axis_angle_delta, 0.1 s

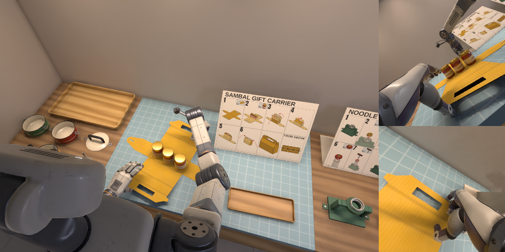R 682 -163 821, -26 10 -96, 90 -35 -28, 37, tips 15 11 114, 15 83 115, 7 43 74, -10 40 66, -22 39 60. L 392 69 854, 60 -22 -77, -72 28 -64, 96, tips 15 12 123, 21 -106 124, 4 -106 125, -13 -107 122, -28 -103 103. Base. Camera -23 -234 1836, 60 9 -80, 15 -99 0

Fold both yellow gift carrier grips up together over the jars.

right position: -0.5 0.1 1.8; rotation: 0.88 -0.26 0.41 0.6; gripper: 3.8; thumb: 0.0 0.0 0.0; index: 0.0 0.0 0.0; middle: 0.0 0.0 0.0; ring: 0.0 0.0 -0.1; little: 0.0 0.0 0.0
left position: 0.4 -0.2 1.7; thumb: 0.0 0.0 0.0; index: 0.0 0.1 0.0; middle: 0.0 0.0 0.0; ring: 0.0 0.1 0.0; little: 0.0 -0.2 -0.1
base: 0.0 0.0 0.0
